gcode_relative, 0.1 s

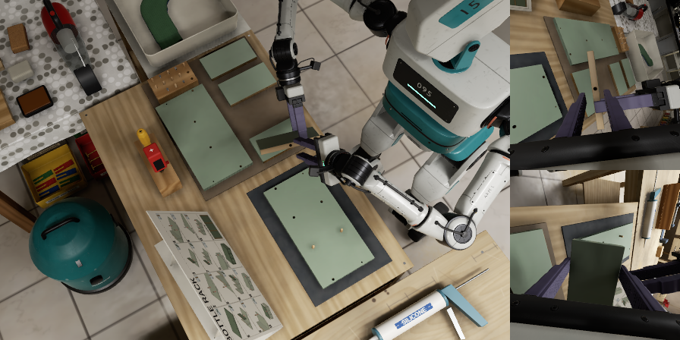R 403 -195 154, 32 63 -71, 33 63 71, 94. L 450 -146 209, 0 -75 -67, -33 -63 70, 36. Base. Camera 937 314 1628, -22 -32 -92, -75 66 -5

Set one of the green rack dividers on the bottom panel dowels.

T1 G91 G1 X0.0 Y0.0 Z0.0 A0.0 B0.0 C0.0 S83.6
T2 G91 G1 X0.1 Y-7.7 Z-6.0 A0.2 B0.1 C0.0 S36.0
